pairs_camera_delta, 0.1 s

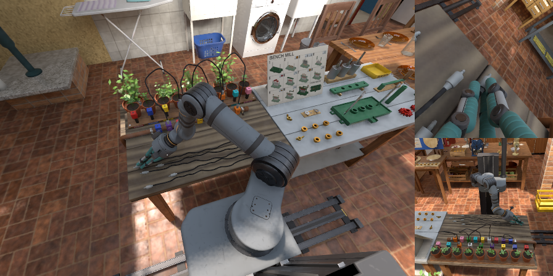R -321 128 844, -76 55 34, -56 -30 -77, 11. Base. Head -17 54. Camera 789, 0 -59 -81

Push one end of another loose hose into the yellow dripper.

position x=+5 y=-30 z=-29 rotation rx=+7.4 ry=+0.7 rz=-7.6 grip=-11 | base forward=+0 left=+0 turn_left=+0.0
